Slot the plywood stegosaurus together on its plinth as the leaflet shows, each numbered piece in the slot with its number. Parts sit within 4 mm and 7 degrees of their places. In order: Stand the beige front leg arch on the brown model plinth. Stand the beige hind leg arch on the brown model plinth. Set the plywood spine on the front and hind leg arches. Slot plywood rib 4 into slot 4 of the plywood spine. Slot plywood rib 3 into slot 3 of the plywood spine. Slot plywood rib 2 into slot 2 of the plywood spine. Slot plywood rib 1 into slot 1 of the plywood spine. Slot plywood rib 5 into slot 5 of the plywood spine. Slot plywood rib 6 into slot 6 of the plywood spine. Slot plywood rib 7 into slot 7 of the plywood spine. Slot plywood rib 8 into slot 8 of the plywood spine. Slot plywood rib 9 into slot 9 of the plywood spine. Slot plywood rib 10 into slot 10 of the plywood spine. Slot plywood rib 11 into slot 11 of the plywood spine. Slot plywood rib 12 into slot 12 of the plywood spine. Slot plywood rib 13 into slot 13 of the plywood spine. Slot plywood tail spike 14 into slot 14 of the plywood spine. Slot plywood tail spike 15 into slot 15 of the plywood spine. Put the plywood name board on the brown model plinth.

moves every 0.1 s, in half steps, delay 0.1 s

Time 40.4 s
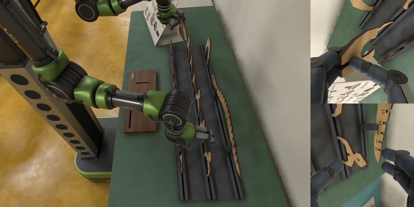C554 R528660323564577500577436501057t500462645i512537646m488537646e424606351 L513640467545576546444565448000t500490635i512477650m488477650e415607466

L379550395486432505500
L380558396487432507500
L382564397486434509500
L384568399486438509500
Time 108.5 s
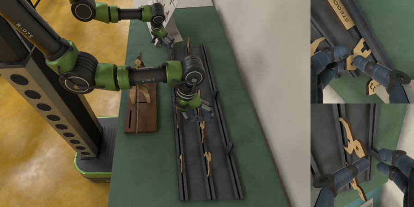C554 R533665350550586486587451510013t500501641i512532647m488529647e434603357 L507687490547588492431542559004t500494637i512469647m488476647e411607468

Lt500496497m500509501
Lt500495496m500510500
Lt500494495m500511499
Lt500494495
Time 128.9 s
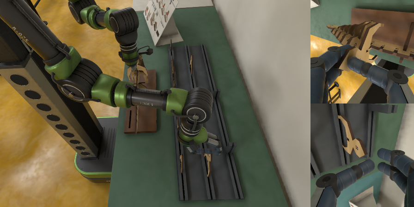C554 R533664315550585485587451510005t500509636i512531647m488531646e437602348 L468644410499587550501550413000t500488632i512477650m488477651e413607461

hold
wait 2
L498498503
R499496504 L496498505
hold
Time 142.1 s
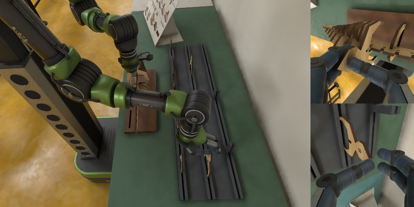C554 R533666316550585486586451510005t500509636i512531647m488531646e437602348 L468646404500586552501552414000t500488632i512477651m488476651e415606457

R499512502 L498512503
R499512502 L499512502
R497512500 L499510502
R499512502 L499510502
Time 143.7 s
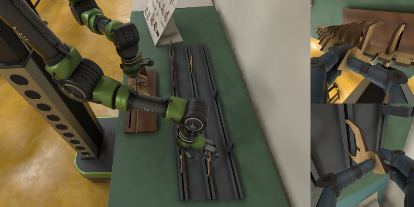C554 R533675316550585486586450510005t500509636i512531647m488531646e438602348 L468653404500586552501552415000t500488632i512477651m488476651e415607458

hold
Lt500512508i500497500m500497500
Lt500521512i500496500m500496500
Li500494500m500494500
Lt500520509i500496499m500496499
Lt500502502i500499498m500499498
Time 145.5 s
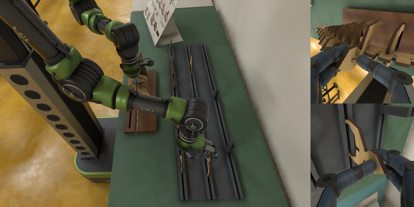C554 R533675316550585486586450510000t500511634i512526649m488526649e438602348 L468653404500585552501552415011t500500641i512472647m488472647e415607458

Ri500491500m500491500
Ri500489499m500490499
hold
Rt500502499
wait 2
R497488500 L497484500
R497472500 L497466500
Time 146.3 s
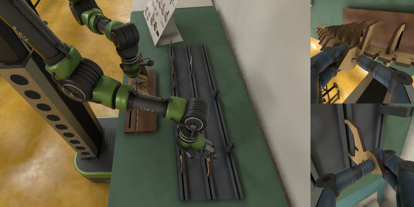C554 R533675316551585486586450510000t500509635i512522651m488522650e438602348 L468653404500585552501552415011t500500641i512472647m488472647e415607458

R499450502 L498444499
R495434504500498500500 L499432502500502500500
R481426518500490500500 L512436511500510500500
R463424535500478500500 L526450522500520500500
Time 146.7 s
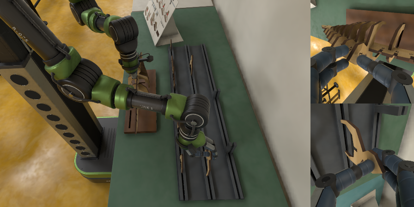C554 R533669316551585486586450510000t500509635i512521651m488522650e437602348 L468645404500586552501552414011t500500641i512472647m488472647e416606457

R442426553500466500500 L543470536502532501500
R425428569501456498500 L556486545502542501500
R412430582501448498500 L567500554503550502500
R404432590501442498500 L574508561502556501500
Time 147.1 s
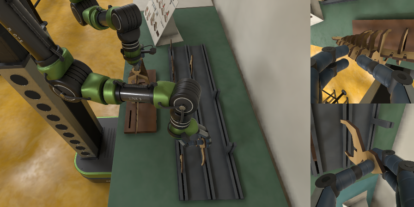C554 R525657323552585494583450523000t500508635i512521651m488522650e427605352 L475639408508585551487552415011t500500641i512472647m488472647e417606456

R397434595503438500500 L579516565502560501500
R395436601503434500500 L583522569502562501500
R393438604503432500500 L588526570502564501500
R393442607501430498500 L589530571502566501500
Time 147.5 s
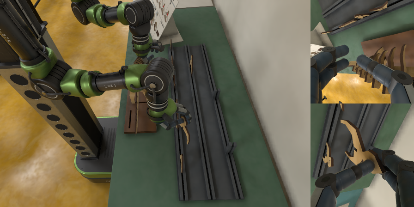C554 R509646338552585513571449549000t500508635i512521651m488522650e410607356 L488641419523585547460552425011t500500641i512472647m488472647e417606459

R393446610500430500500 L589532571500568503500
R394448613500430500500 L588534572500568503500
R397454615502432501500 L589536571499566502500
R403462617502432501500 L589538571500566500500
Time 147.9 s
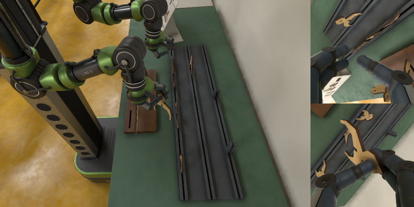C554 R492636356543585532546449573000t500508635i512521651m488522650e394606358 L503647430538586535434551445011t500500641i512472647m488472647e420606460

R413472617500436503500 L586538568497564500500
R422484619500438503500 L583540566497562500500
R436500617499444502500 L578540562497558500500
R448518614497450500500 L572542557497554500500
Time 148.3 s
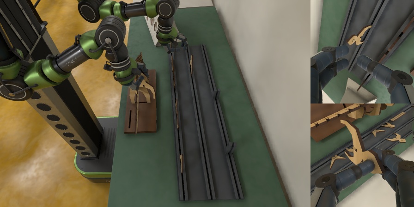C554 R477631376528585544518450585000t500508635i512521651m488522650e384605353 L519653441547586518418550471011t500500641i512472647m488472647e425606462

R463532605498458499500 L561544549498546499500
R474542591498466499500 L548544542498538499500
R484548561501478498500 L531544526500524500500
R492546534 L515542514
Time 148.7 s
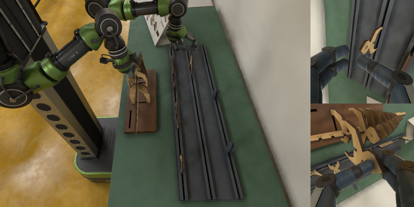C554 R469635393516586548496452588000t500508635i512521651m488522650e385604346 L530661450550587503414550494011t500500641i512472647m488472647e432604463

R496532512 L503530502
R495518504
R497506500
hold
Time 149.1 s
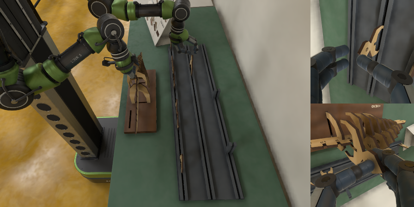C554 R468641397514586550491451587000t500508635i512521651m488522650e385604345 L532667451549587500413550499011t500500641i512472647m488472647e434603463

hold
hold
hold
R497500500
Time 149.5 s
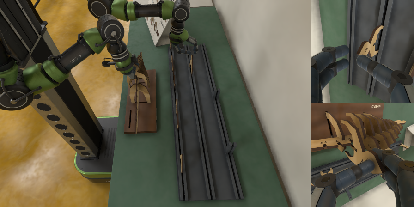C554 R468642397514586550491451587000t500508635i512521651m488522650e385604345 L532667451550587501413550499011t500500641i512472647m488472647e434603463

hold
hold
R497502500 L499502502
R497506500503498500500 L500506500
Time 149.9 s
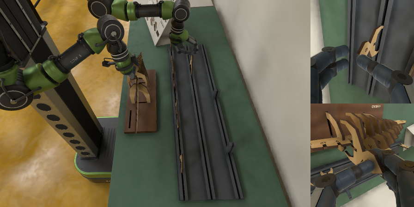C554 R468642397514586550491451587000t500508635i512521651m488522650e385604344 L532667451550587501413550499011t500500641i512472647m488472647e434603463

R498510503506498499500 L502510501500500497500
R498512503 L500512500
R496514502 L498514499
R497514500 L498514499
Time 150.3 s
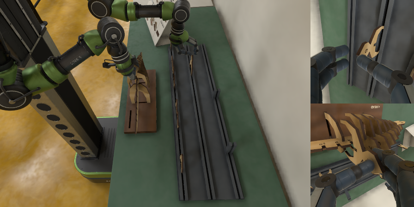C554 R468643398514585552491449586000t500508635i512521651m488522650e384604344 L532668451550586500414550499011t500500641i512472647m488472647e434603463

R497514500501500498500 L498514499
R498514499 L497512500
R500514500 L497512500
R499514502 L499514502
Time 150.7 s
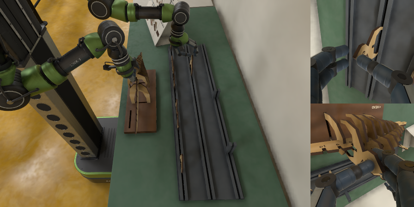C554 R468646398514584552490449585000t500508635i512521651m488522650e383603344 L532671451551586501414551499011t500500641i512472647m488472647e434603463

R497514500 L499514502
R497514500 L499514502
R497514500 L497514500
R497514500 L497514500
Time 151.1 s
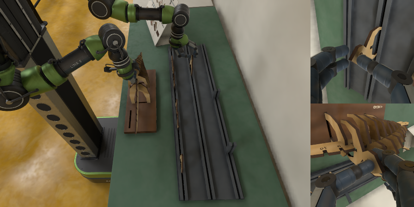C554 R468648398514584552490449585000t500508635i512521651m488522650e383603344 L532673451551586500414551499011t500500641i512472647m488472647e435603463

R497514500 L498512499
R498514499 L498512499
R498514499 L498514499
R498514499 L497514500
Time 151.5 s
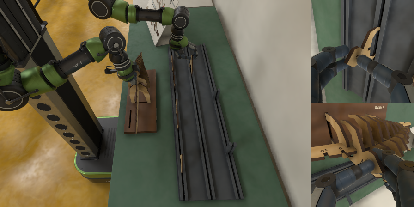C554 R468651398514584552490449585000t500508635i512521651m488522650e382603344 L532676451551586501414551499011t500500641i512472647m488472647e435603463

R497510500
L499504502
hold
hold
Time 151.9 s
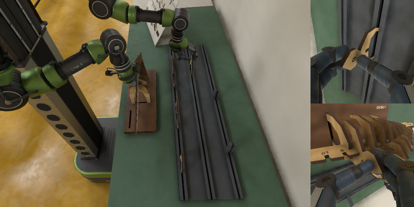C554 R468653398514584552490449585000t500508635i512521651m488522650e382603344 L532678451551586500414551499011t500500641i512472647m488472647e435603463

hold
Rt500488507i500508500m500508500
Rt500480511i500511500m500511500
Rt500478511i500511500m500511500
Rt500489505i500507499m500507499
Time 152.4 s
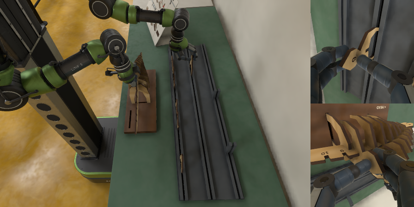C554 R468653398514584552490449585009t500500640i512526651m488526650e382603344 L532678451551586500414551499011t500500641i512472647m488472647e435603463

Rt500503499i500501498m500500498
Rt500510496i500500498m500499498
Rt500510496i500499498m500498498
Ri500498498m500499498
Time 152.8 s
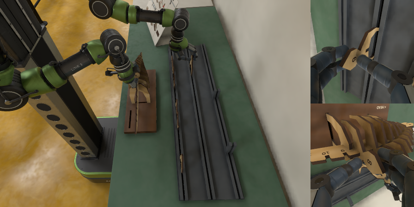C554 R468653398514584552490449585020t500493644i512531649m488531649e382603344 L532678451551586500414551499011t500500641i512472647m488472647e435603463

hold
hold
Ri500500499
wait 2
Lt500489493i500508501m500508501
Li500507502
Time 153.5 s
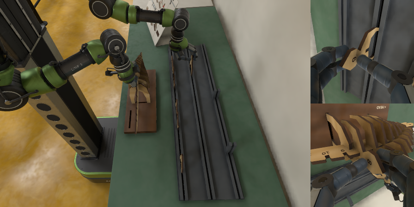C554 R468653398514584552490449585013t500499642i512529647m488530647e382603344 L532678451551586500414551499011t500500641i512472647m488472647e435603463

Li500508501m500508501
Lt500494495i500509500m500509500
Lt500493495i500510500m500510500
Lt500491492i500511499m500511499
Lt500490492
Lt500489491i500509498
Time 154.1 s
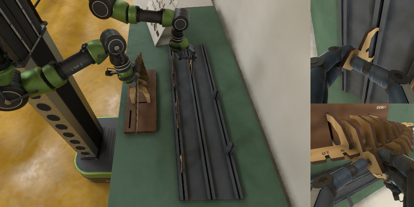C554 R468653398514584552490449585013t500499642i512529647m488530647e382603344 L532678451551586500414551499000t500491635i512478650m488478650e435603463

Lt500488492
hold
hold
R498484499 L497486500
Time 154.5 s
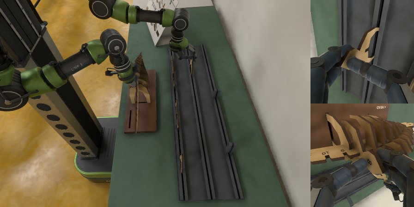C554 R468653398514584552490449585013t500499642i512529647m488530647e382603344 L532678451551586500414551499000t500487632i512476651m488476651e435603463

R498466499 L497470500
R498444499 L498448499
R500432497 L495434496500498500500
R506438482500510500500 L484426478499490502500
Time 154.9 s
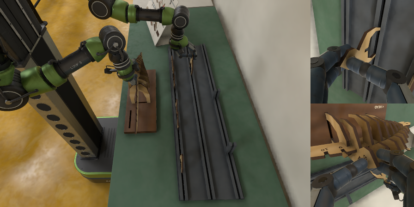C554 R468648397514584552490449585013t500499642i512529647m488530647e382603344 L532674451551586500414551499000t500487632i512475651m488476651e435603463

R516454462500520503500 L468422456497478500500
R526474439500534503500 L452422431497466500500
R533492424500542503500 L441422412494456501500
R540504412500550503500 L429424398494448501500
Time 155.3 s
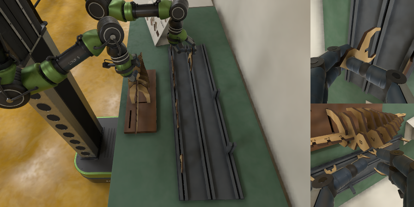C554 R471640392518584551499448586013t500499642i512529647m488530647e383604346 L529661445550586505414550490000t500487632i512475651m488476651e431604462

R544516403500556503500 L422424388495444504500
R547522395500560503500 L416426383495438504500
R549528389500564503500 L413428380494436505500
R552532386500566503500 L408430380494432505500
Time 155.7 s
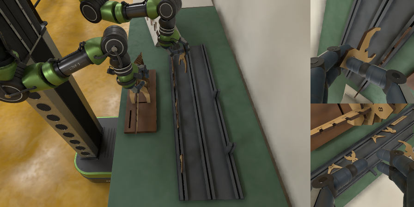C554 R478642377531584544525448581013t500499642i512529647m488530647e382604352 L517649428546587518421549462000t500487632i512475651m488475651e427605459

R553536384500566503500 L405432380494432508500
R554538383500566503500 L403434383496430509500
R556540384500568503500 L401438386497430510500
R555542386500568503500 L396444395497430510500
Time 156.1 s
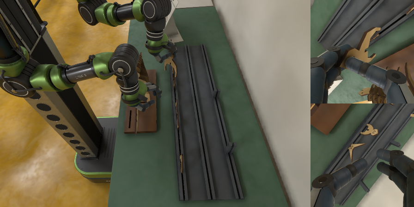C554 R488648358544584531554448566013t500499642i512529647m488530647e388605358 L502638408533589531440545434000t500487632i512475651m488475651e427604452

R553542387500566503500 L396454405500432510500
R553542392499564504500 L394470424503436510500
R552542396499562504500 L398488442505440506500
R547542402500558503500 L407514467508446503500
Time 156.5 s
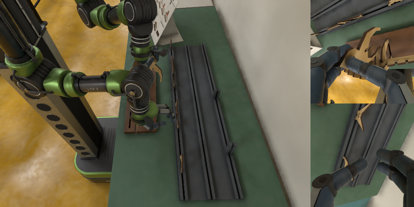C554 R498655338551585514576448540013t500499642i512529647m488530647e399607359 L485630392514590541467543416000t500486632i512475651m488475651e428602444

R542542412500554503500 L421536485508452499500
R535544424500546503500 L440560502509460494500
R532544439500538503500 L459572511507470490500
R519544462 L476570515505480494500
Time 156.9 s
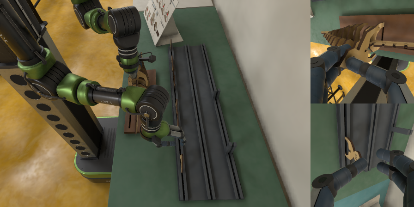C554 R506662322551586498585450514013t500499642i512529647m488530647e411607355 L471634388501588548492548412000t500486632i512475651m488475651e424603444

R509542482500512500500 L487560513
R502530494 L496538509
hold
hold
